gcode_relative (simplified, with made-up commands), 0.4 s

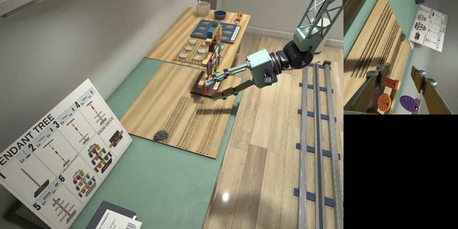R 811 -188 985, 72 52 -46, 37 27 89, 71. Base. Camera 479 644 1656, 40 -61 -68, -84 -55 0

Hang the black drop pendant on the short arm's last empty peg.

G91 G1 X20.2 Y51.2 Z3.1 A-10.4 B10.6 C6.2 S70.7
